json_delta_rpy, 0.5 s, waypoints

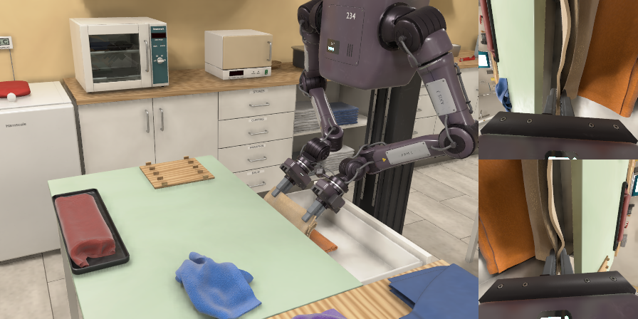R 270 -91 787, 74 -1 -67, 67 -1 74, 8. L 271 94 787, 74 0 -68, -68 0 -74, 7. Base. Camera 1031 1100 1482, -43 -82 -38, -89 45 2

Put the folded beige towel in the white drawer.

{"right": {"position": {"x": -47.8, "y": 0.2, "z": -37.1}, "rotation": {"roll": -0.1, "pitch": 11.6, "yaw": 0.0}}, "left": {"position": {"x": -47.3, "y": -0.1, "z": -37.5}, "rotation": {"roll": 0.0, "pitch": 11.4, "yaw": 0.0}, "grip": 0.05}, "base": {"forward": 0.0, "left": 0.4, "turn_left": 0.0}}
